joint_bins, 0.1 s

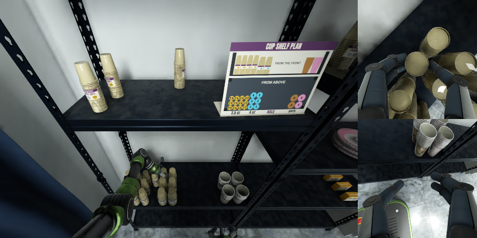R joints -5 -46 127 25 -47 70, 309 -217 756, 60 -32 -73, -11 -94 32, 55, tips 0 -37 146, 12 35 146, -12 36 146. L joints 2 32 45 43 -97 23, 648 111 708, 31 -37 -87, -78 -62 -1, 41, tips 0 29 145, 12 -29 146, -12 -30 146. Torso joints 579. Base. Head 0 38. Camera 119 0 1597, 79 0 -62, 0 -100 0

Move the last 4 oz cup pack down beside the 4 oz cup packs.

128 128 128 128 128 128 113 128 128 128 128 128 128 128 128 128 128 128 127 128 128 128 78 128 134 129 128 122 129 128 122 129 128 128 128 128 128 128
